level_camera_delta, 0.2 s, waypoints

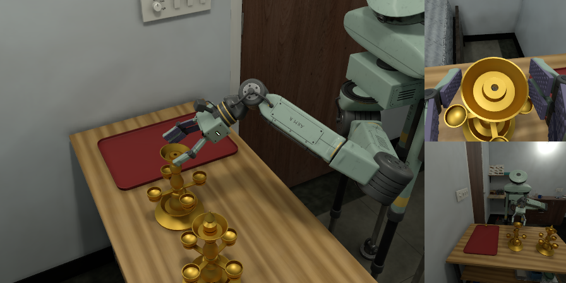R -107 678 865, -82 54 -19, -27 -8 96, 79. Base. Camera 915, -1 60 80, 100 2 0

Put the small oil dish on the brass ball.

R498512500500500498487
